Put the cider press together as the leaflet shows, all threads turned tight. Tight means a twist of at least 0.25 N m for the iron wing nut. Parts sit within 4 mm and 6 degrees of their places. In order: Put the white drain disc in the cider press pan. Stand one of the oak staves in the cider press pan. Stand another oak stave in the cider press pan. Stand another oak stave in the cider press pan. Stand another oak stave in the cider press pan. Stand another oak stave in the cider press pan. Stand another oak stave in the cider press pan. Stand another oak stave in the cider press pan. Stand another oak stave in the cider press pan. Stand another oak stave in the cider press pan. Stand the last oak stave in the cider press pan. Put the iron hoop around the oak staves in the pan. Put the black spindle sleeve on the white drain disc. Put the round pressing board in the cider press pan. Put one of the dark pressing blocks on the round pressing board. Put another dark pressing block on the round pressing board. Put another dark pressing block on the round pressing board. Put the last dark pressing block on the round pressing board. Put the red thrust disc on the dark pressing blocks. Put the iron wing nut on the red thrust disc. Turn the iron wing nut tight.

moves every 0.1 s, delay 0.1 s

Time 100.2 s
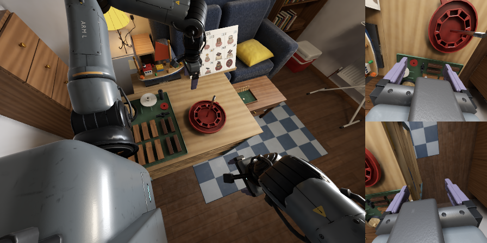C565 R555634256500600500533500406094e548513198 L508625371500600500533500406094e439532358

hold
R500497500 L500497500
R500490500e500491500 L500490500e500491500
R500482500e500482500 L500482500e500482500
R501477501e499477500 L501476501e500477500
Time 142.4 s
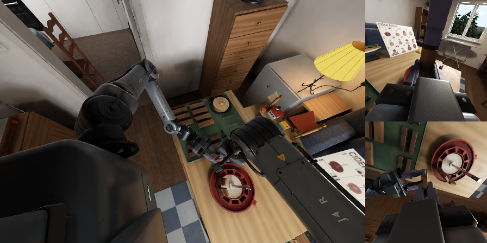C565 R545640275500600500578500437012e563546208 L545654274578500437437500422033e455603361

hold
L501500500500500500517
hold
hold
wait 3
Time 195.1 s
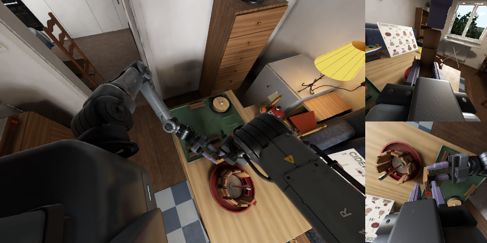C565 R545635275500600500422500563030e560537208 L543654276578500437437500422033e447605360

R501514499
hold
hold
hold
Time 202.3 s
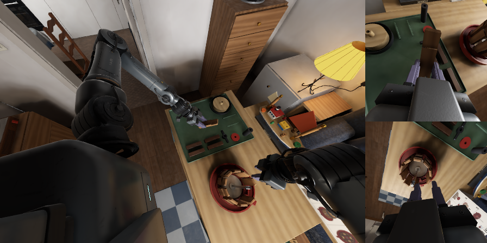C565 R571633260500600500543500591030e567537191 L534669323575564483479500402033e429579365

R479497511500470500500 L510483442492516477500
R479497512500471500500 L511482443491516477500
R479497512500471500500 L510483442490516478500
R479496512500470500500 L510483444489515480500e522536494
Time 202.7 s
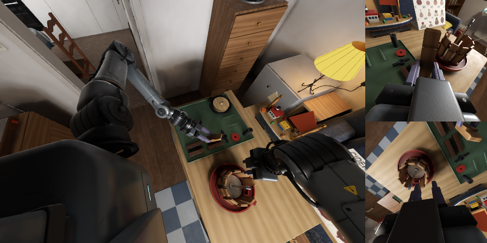C565 R562632265500600500498500600030e564534197 L539661298585532458455500411033e435592363

R480496511500470500500 L509484448488514482500e525535492
R480496512500470500500 L507487459490512485500
R479497512500471500500 L504492471492509490500
R479497512500471501500 L502495485
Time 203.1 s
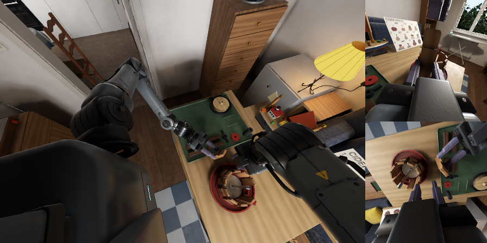C565 R553630270500600500454500589030e559530203 L543655278579503439439500421033e444605360

R481497511500473501500 L501498495499501499500
R485498509500479500500 L500500500
R489498506500485500500
R494499503500492500500
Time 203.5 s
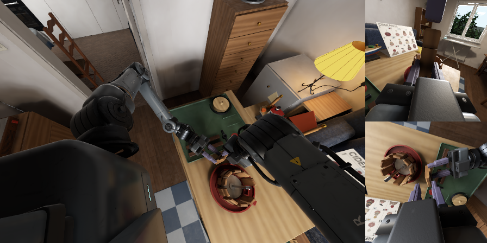C565 R545629274500600500425500567030e555528207 L543654275578500437437500422033e445606360

hold
hold
hold
R501511499501500500500e501503501
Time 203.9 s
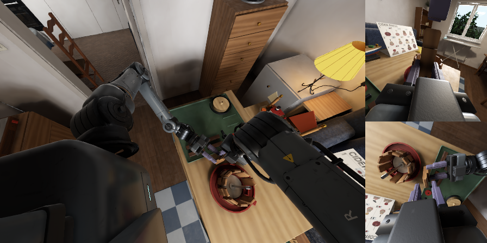C565 R544629275500600500423500563030e555528207 L543654275578500437437500422033e445606360

R501522499
R500525499
R500522499500500500470
R500514500
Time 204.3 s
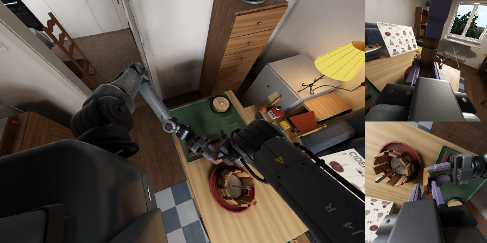C565 R545639274500600500422500563030e556532209 L543654275578500437437500422033e445606360

hold
hold
hold
hold
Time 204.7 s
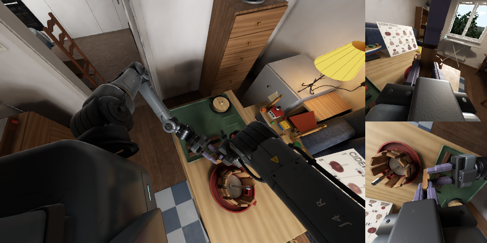C565 R545640274500600500422500563011e557533210 L543654275578501437437500422033e445606360

L500499500500500499517
hold
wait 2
L500500500
hold
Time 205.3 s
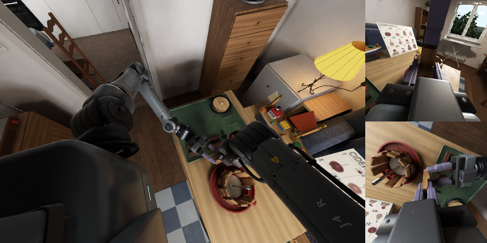C565 R545640274500600500422500563011e557533210 L543654275578500437437501422050e445606360

R501500499 L498501502
R508502495500503500500 L490500510500500501500
R515505492500506500500 L481501520501500502500
R519505494500511500500 L482504534505501506500
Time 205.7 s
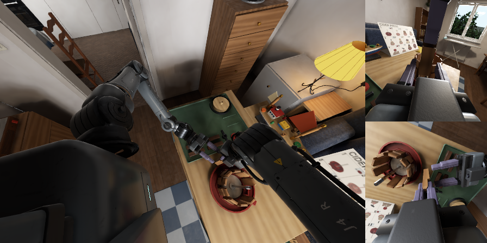C565 R548641272500600500425500566011e558534208 L539654280578501437437500422050e441602361

R521505498500515500500 L490506545509502511464
R519504501500515500500 L503508553514503516500
R515503502500515500500 L512511557518503520500
R518503503500519499500 L517512560520503522500
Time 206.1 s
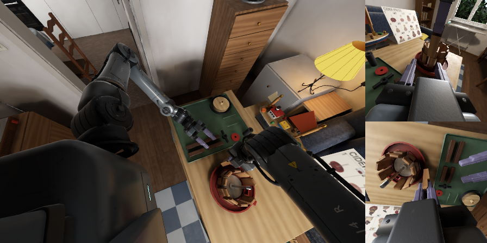C565 R556643272500600500442499582011e561537206 L538658302572531438434500425046e434585365

R524505504500524499500 L517513561521504522500
R528506503500527500500 L517513560521504522500
R529506501500529500500 L516513560521503522500
R528506500500529500500 L517513559522503522500
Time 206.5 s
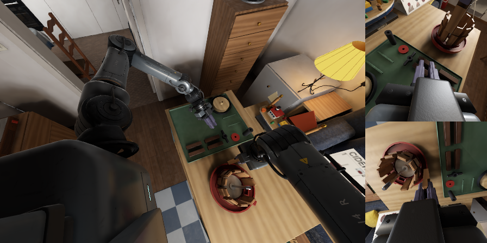C565 R567645274500600500479500598011e564544206 L545663329552569450431500428014e440582366

R526506499500527500500e504510499 L517513559522503522500e551508501
R521505497500522500500 L517513559522503521500e560505498
R516504497500517500500 L517514559523504521500
R514504496500515500500 L516517556522504521500
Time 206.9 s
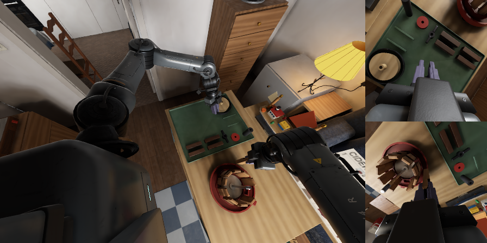C565 R577648273500600500513500599011e565548205 L552668355524594475428500431014e464584366

R514504495500515499500 L515519552521504519500
R517505493500520500500 L512529541517503515500
R521507490500526500500 L508539528512502510500
R522508485500528500500 L504541514507501505500
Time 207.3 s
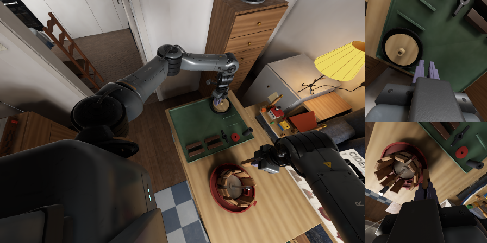C565 R585650270500600500543500590011e568552203 L557680374502600497425499434014e489587357

R519507484500527500500 L501534504504501502500
R516506486500524500500 L500520500
R512505488500519500500
R509504489500515500500
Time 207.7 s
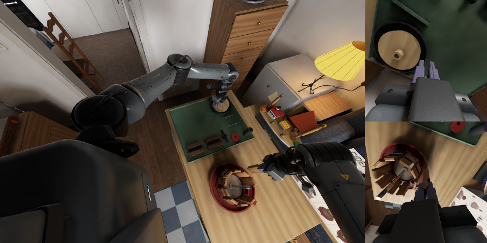C565 R591653264500600500570500571011e570556199 L557689375500600500425500434014e493591354

R508503488500515500500
R508505485500520500500e505503487
R509507480500526500500 L500501500
R507507477500528500500
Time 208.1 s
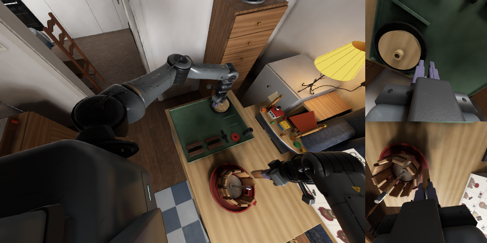C565 R596655257500600500590500544011e573559192 L557689375500600501425500434014e493592354

R503507475500529500500
R499508474500530500500
R496508475500530500500
R493508477500528501500e503504478
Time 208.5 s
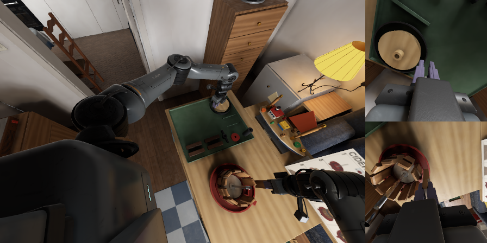C565 R596659246500600500600500500011e577564180 L557689375500600500425500434014e493592354

R490509480500524501500e502498481
R486510487500518500500e501500488
R483512495500511500500
R485517499
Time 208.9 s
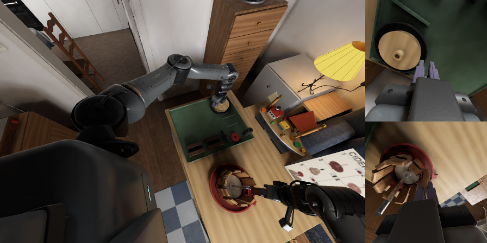C565 R590663240500600500596500472011e577564174 L557689375500600500425500434014e493592354

R491517502500501500500
R495513502
R499506501
R500502500
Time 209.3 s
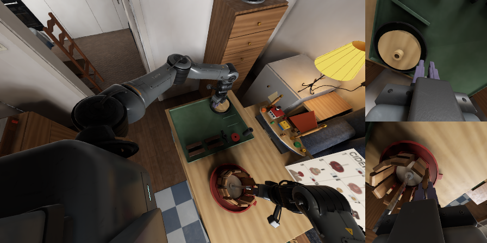C565 R588669240500600500596500472011e578568175 L557689375500600500425500434014e493591354

hold
hold
hold
R501505500499500500500 L500509500
R501509500 L500519499
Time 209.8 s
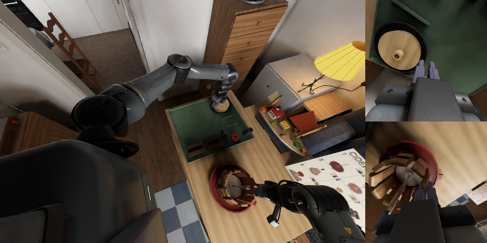C565 R588670241500600500596500472011e577568176 L558690375500600501425501434014e494592353

R500512499 L499525498
R500513499 L500526499
R500511500 L500524500
R500506500500500500519 L500520500499500500486
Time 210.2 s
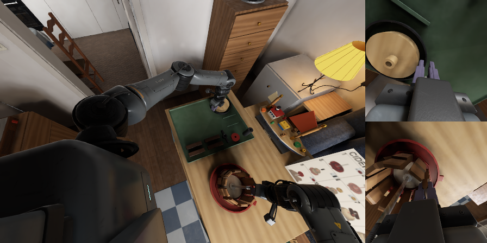C565 R588675240500600499596500472011e577572176 L557701374500600500425500434014e497598349

R501502501 L500511500
hold
L500500501
L500500500
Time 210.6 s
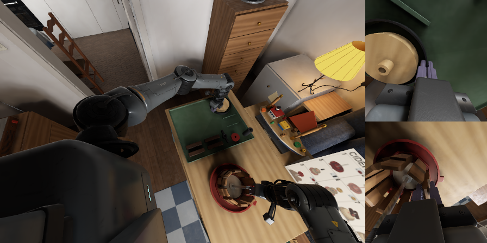C565 R588676240500600499596500472030e577572177 L557704374500600499425500434004e499600347

hold
R500498500 L500498500
R500488499 L500486500
R500477499 L500470500
R503467500e500478494 L502453500
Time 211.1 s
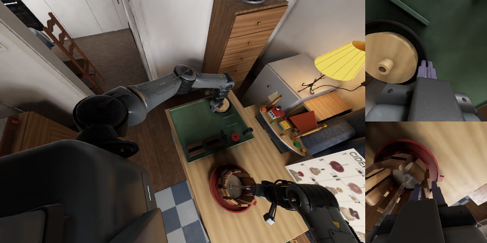C565 R588672240500600499596500472030e578569176 L557700374499600499425499434004e496596350

R506464498e499476494 L501445497501502500500e483469520
R515470494500501500500e499481494 L500448484500505499500
R523481491500502500500 L498456470500509499500e483476515
R524491490500502500500 L496465456500513500500e487473511
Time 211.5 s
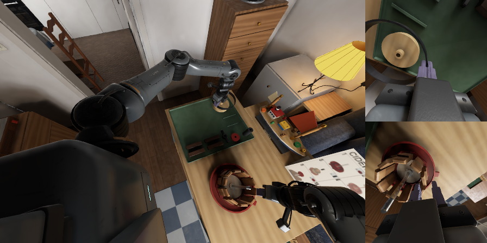C565 R591660239500600500596500471030e577562173 L557681371500600500422500437004e490587357

R522496492501502500500 L496469447500516500500e495468507
R513499495 L495472444500517500500e502466503
R505500498e500500498 L495472443500517499500e506462499
L495472443500517499500e510462494
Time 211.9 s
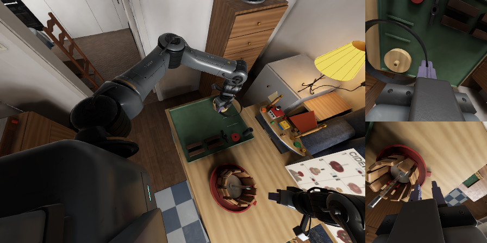C565 R600657236500600500595500469030e577561171 L555665347500600500409500458004e488570360

L495472442500517500500e514467491
L495472442500517500500e515470489
L495471443500517499500e516471486
L495471443500517499500e518472483
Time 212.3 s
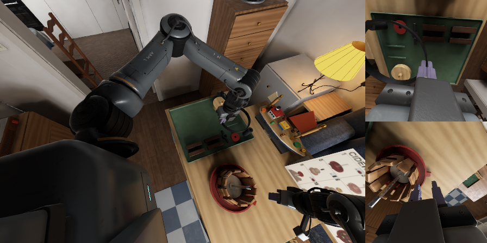C565 R600657236500600500595500469030e577561171 L553653322501600501401501483004e495557355

R500499500 L496472442499517499500e520470479
L497473441499517499500e523474475
L496476441500516500500e525482474
L497482439500514500500e528483468
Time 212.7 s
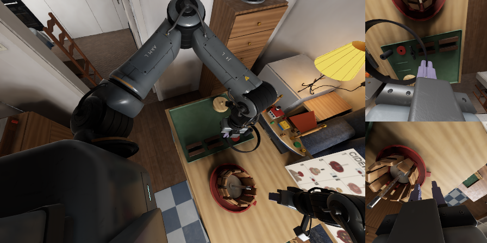C565 R600657236500600500595500469030e577561171 L551642296501600500400501508004e505546345

L499489438499512499500e528479461
L499495437499511499500e529485457
L499501439499509499500e529496457
L500513446499506499500e528507460
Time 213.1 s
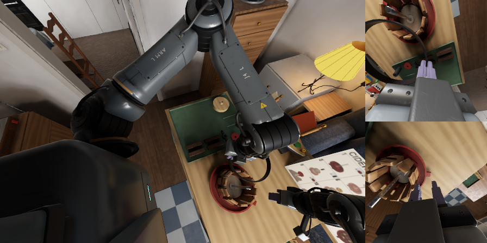C565 R600657236500600500595500469030e577561171 L551638269501600500403501526004e518540326

L500525458499504499500e524515466
L500540471
L500548482
L500543492500500499500e512535491
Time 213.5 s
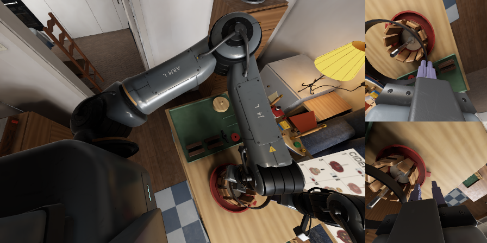C565 R600657236500600500595500469030e577561171 L551652253501600500405501531004e528551314

L501532499
L501517501
hold
L500499501
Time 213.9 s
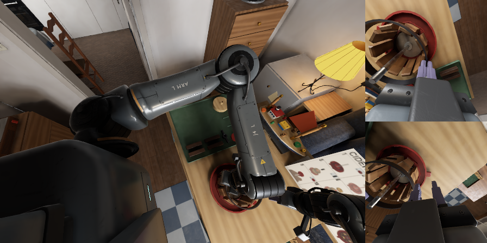C565 R600657236500600500595500469030e577561171 L551663251502600500405502531004e530558313

L500499501
hold
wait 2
L501499501
hold
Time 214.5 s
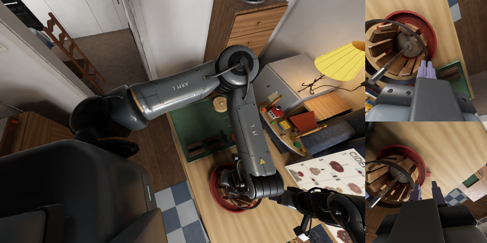C565 R600657236500600500595500469030e577561171 L551663252502600500405502531004e530558313

hold
hold
R491500503 L500504500499500498500
R482501507 L499508500
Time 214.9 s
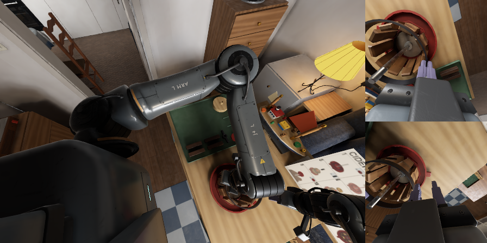C565 R599657236500600500595500469030e577561171 L551664252502600499405502531004e530558314

R476505509 L498509500
R476508509 L500508500499500499500
R483517506499500500500
R490524504 L501501500
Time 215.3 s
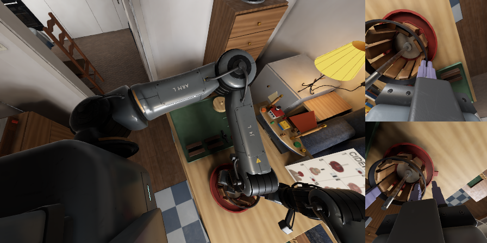C565 R589661240500600500595500469030e578564173 L551667252503600499405503531004e530561314

R496524501
R498520500
R496511501 L502499499
R493504503 L504499499500500500521
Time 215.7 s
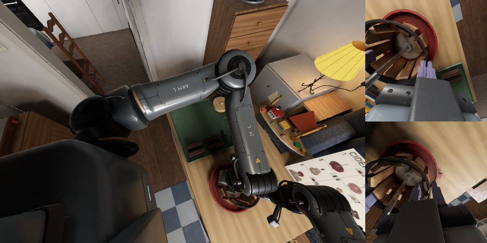C565 R587670240500600499595500469030e578569175 L551667252503600499405503531004e531561314

L506499498
L508499497
R496499502 L509499497
L505499498
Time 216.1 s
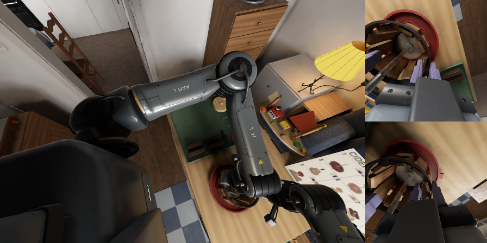C565 R587670240500600499595499469031e578569175 L553668251502600499405502531026e531561313

L505499498
R498500501 L505500498
R498507502 L504507498
R498514502e500505505 L503514499
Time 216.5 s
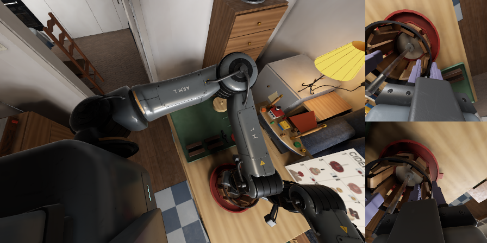C565 R587671240501600499595499468031e578570175 L554669251502600499405502531027e531562312

R497517501 L502517499
R498516501 L502515500
R501510500 L498510500
R504501499 L496501501
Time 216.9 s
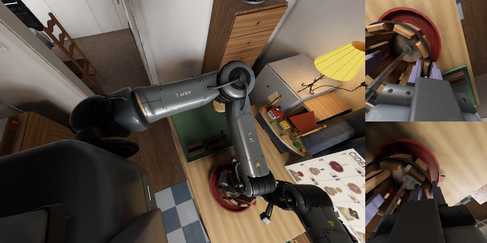C565 R587678240500600499595500469030e577573177 L553675251502600499405503531025e532567311

R504487499 L497487501
R502473500 L499473501
R501459499501500500500 L501461501e495472506
R501453497502500499500 L501457503500498500500e493469507
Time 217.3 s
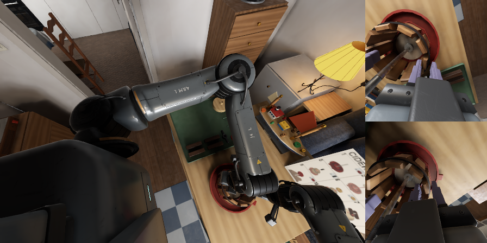C565 R588667240500600500595500469030e578567174 L552665252503600499405503531025e530560314

R505460491507501497500 L507466510497492501500
R508471483514502495500 L512480519495486502529
R510482475521503493500e489498420 L517492527493480502500
R512489471525504491500 L522499532491475502500
